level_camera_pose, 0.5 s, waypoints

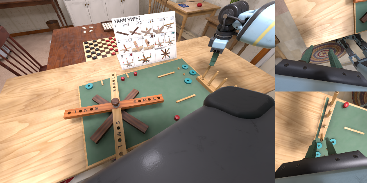R 387 355 481, 12 99 -9, -61 0 -79, 30. L -459 245 7, 0 100 0, 99 0 -16, 50. Base. Head -30 51. Camera 1311, 0 78 62, 100 0 0
R597589370512599491439500421030 L385561252500600500599500484050 B500500500 E500500

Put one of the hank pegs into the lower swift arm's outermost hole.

R596610371512599491439501421030
